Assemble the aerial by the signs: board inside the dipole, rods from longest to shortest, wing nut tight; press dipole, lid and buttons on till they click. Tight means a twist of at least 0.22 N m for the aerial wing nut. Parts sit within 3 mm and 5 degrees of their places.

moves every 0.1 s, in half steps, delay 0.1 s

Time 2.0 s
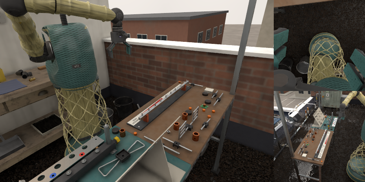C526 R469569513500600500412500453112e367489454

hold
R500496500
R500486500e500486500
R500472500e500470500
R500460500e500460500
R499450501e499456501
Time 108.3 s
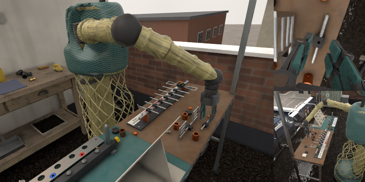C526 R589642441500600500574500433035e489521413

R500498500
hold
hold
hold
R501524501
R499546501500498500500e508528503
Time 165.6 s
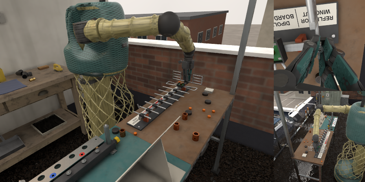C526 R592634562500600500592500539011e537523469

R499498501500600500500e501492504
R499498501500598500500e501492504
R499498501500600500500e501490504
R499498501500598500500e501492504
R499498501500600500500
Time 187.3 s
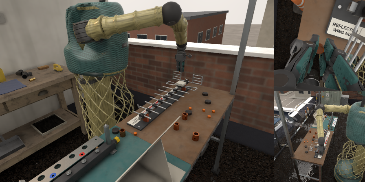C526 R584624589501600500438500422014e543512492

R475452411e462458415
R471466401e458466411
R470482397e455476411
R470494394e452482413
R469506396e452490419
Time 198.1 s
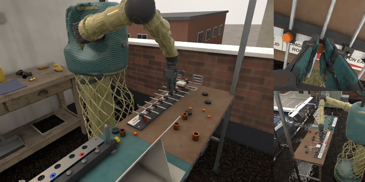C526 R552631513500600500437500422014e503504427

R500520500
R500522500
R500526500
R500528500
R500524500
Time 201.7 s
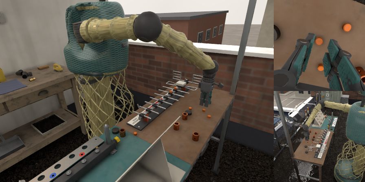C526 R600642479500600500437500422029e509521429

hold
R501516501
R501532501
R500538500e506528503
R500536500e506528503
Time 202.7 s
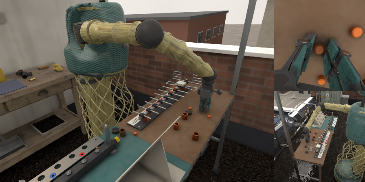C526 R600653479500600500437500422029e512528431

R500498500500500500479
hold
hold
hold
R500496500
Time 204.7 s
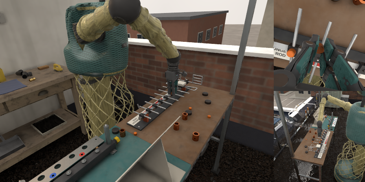C526 R549628495501600500437500422014e489502416

hold
hold
hold
R485506514
R474510522
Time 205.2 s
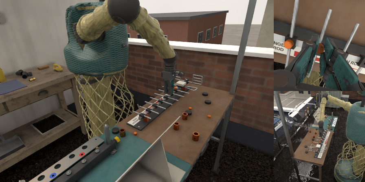C526 R545628497500600500437500422014e488501416

R480512516
R493512507
R500512500
R501512499e501514499
R501516501
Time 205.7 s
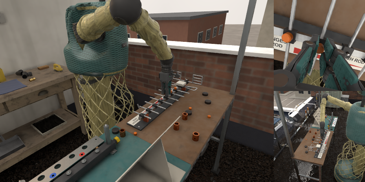C526 R541631500500600500437500422014e490503417

R500520500
R500522500
R500526500
hold
R500524500
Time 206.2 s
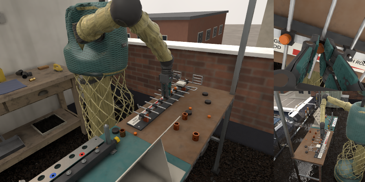C526 R541634500501600500437500422013e491505417

R501512501
R501500501
R501496501e496502496
hold
R500496500
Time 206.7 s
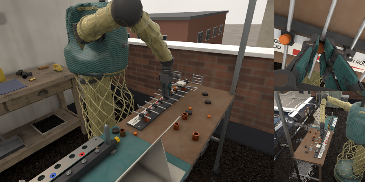C526 R541634500500600500437500422013e490505417

hold
R501496501500500500512
hold
hold
hold
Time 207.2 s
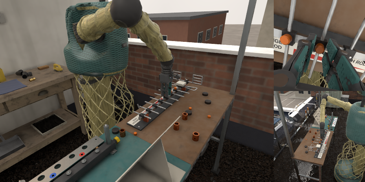C526 R541633500500600500437501422026e490505416

R499498501
R500476500
R506454497500500500503
R533454488e490474501
R563468477e501490504
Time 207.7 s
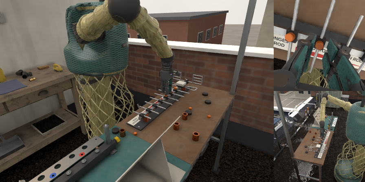C526 R543627499500600500437501422026e488501416

R583492469e517508509
R589516467e529520514
R588532468e535528517
R586540469e538538517
R580546472499500499500e536542516
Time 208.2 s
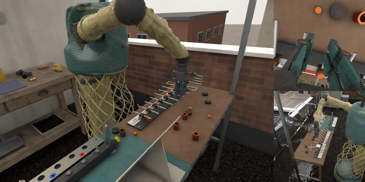C526 R565629491500600500437500422029e493503419

R570554473e539548518
R550554481e529542514
R529544490e521532511
R510524496
R501508501
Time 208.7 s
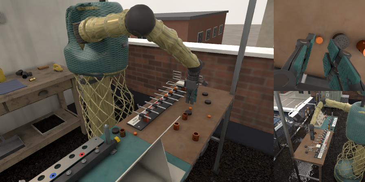C526 R580641486500600500437500422029e502514424

hold
hold
R500516500
R500532500
R500540500e508526503
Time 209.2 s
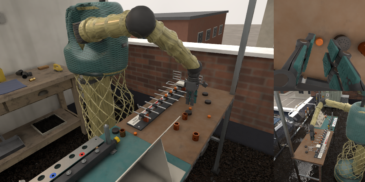C526 R580644486500600500437500422029e503516424

R500536500e508530503
R499534501
R500528500
R500516500
hold
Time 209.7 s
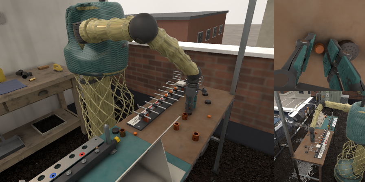C526 R580653486500600500437500422029e505522425

hold
R499500501500500500479
hold
hold
hold
hold
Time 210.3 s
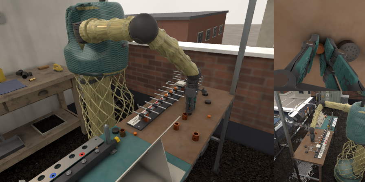C526 R580653486500600500437500422014e505522425

hold
R500486500
R500466500
R490444501e481466488
R476426501e468454480
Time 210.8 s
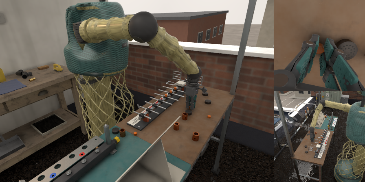C526 R580650486500600500437500422014e505520425

R458422498e458448476
R439428499e450446473
R426442500e446454471
R419450498e443460471
R414462498e440466471
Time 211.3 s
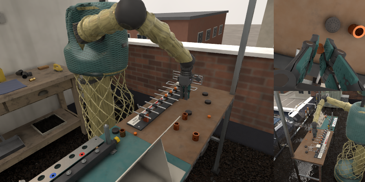C526 R567631485501600500437500422014e492506418

R408472498e437472471
R405484498e437480471
R408494498e442490472
R425508499e457502477
R449522498
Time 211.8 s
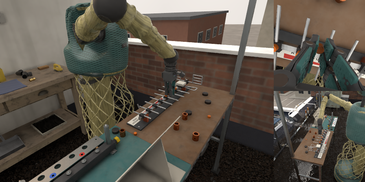C526 R542624484501600500437501422014e475499409

R473524500
R490512501
hold
hold
hold
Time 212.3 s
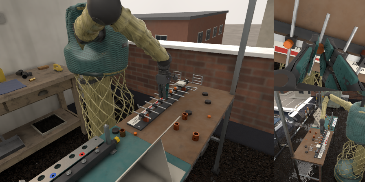C526 R535628484500600500437500422014e472501407

R487506512
R475512523
R479514519
R493512507
R500512500
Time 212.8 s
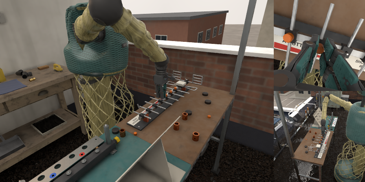C526 R531630487500600500437500422014e474502408

R501512499
R500516500e503516497
R499520501
R499522501
R500524500
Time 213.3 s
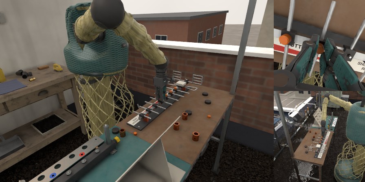C526 R531634487500600500437500422014e475505408

R500526500
R500524500
R501512501
R501500501
R501496501
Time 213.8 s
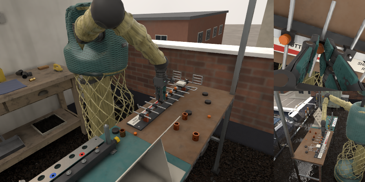C526 R531634487500600500437500422014e475504408

hold
R500496500
hold
R500496500500500500512
hold
hold
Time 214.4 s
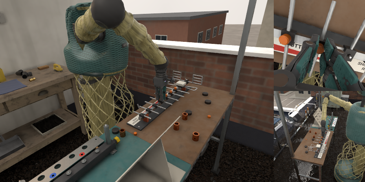C526 R531634487500600500437500422017e475504408

hold
R501496501
R503476500e490490498
R513458496500500500503e485478498
R544468483e498484504
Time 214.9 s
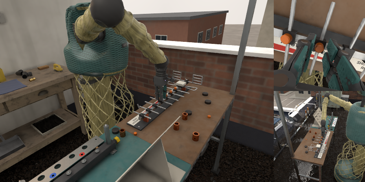C526 R531631487500600500437500422026e474503408

R582490471e522496512
R598508464e536508516
R601516461e542518516
R599518463e542522516
R598518464e546526520
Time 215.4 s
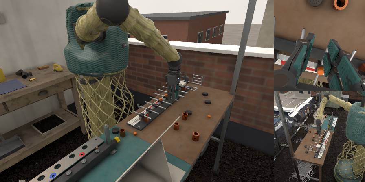C526 R552629479500600500437500422029e480503411

R596522465e546530520
R599524463e547532522
R598524461e546534523
R596526463e550538527
R595526467e547542527
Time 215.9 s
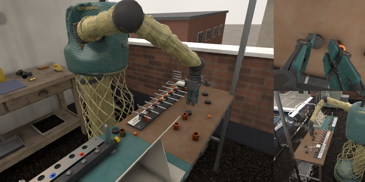C526 R579635469499600500437500422029e493511417

R589526467e544544527
R572526472e541538527
R553522481e532528522
R527512491e517516512
R507504499
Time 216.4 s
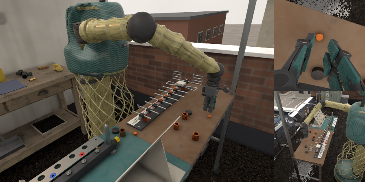C526 R600641461499600501437500422029e504522424

hold
hold
hold
hold
R500516500
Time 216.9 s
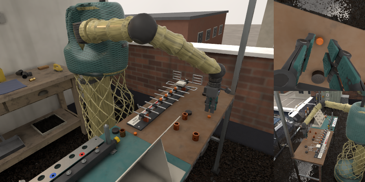C526 R601642461500600500437500422029e504522425

R499532499
R499540499
R500536500e506524503
R500532503e506526503
R500528503
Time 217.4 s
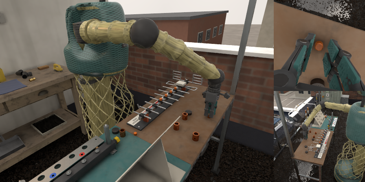C526 R601650461500600500437500422029e506527426

R500514500
R500506500
hold
R500498503500500500479
hold
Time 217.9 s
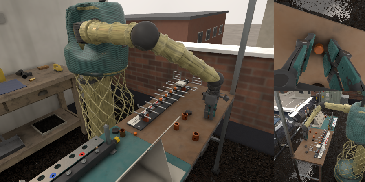C526 R601653461500600500437500422029e507529426

R500500500
hold
R500496500
R500474500
R496450501e489470491
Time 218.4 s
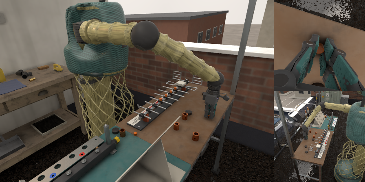C526 R601653461500600500437500422014e507529426

R477434505e472458479
R453430508e460446472
R427442510e449446466
R410460515e442450464
R403472516e439460464
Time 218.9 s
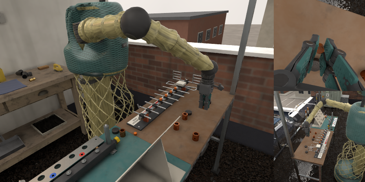C526 R589637463501600500437500422014e498516420

R402476515e439464467
R398482513e436468466
R399482515e435472468
R398486516e439478472
R398488516e437480474
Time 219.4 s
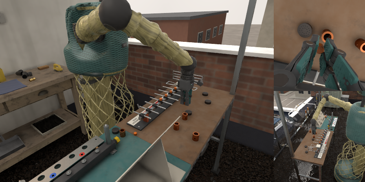C526 R562630466501600500437501422014e481506410

R396490515e436482475
R398490516e433486475
R399492515e436490478
R405496515e440494479
R422500513e452500484
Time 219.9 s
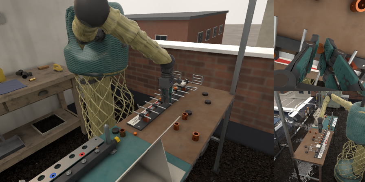C526 R534628470501600500437501422014e463502403

R444504511e468504489
R470504506
hold
hold
hold
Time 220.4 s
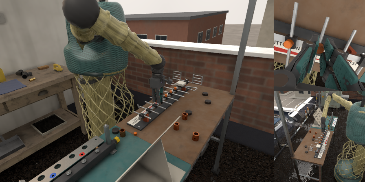C526 R524628471500600500437500422014e455502400

R487504512
R474510522
R480512516
R494512505
R500512503
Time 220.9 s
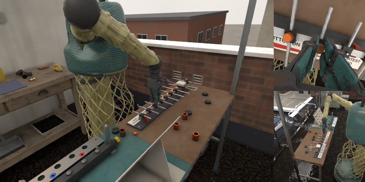C526 R520630474500600500437500422014e455503400

R501512501
R500516500
R500520500e503520497
R500522500e507516499
R500526500e511514500
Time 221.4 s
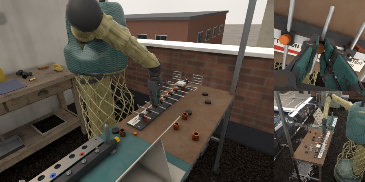C526 R520634474500600500437500422014e457505400

R501526501e511518500
R501524501
R501512501
R501500501
R501498501
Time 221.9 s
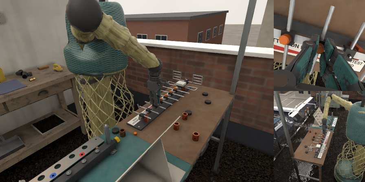C526 R520634474500600500437500422014e457505400

R501496501
hold
hold
R501496501500500500512
hold
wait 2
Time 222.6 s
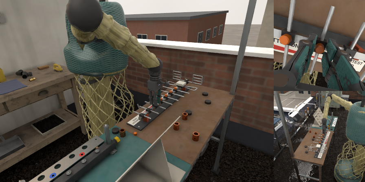C526 R521633474500600500437500422026e457505400

R500488500
R499462499
R487450483500500500503e449476492
R466458455e409486481
R449478430e388500479
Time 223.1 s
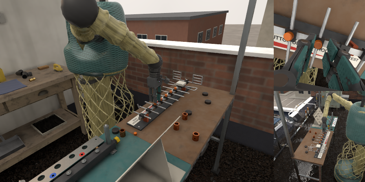C526 R520626472500600500437500422026e451501399

R444498419e383512480
R444514419e387524484
R444522421e393530490
R444528421e393534493
R444534421e400538498
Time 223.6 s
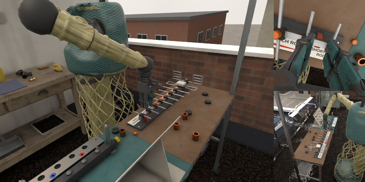C526 R505626451500600501437501422029e419505394

R445540423e405540501
R448546426
R458546440
R473542462
R485532481
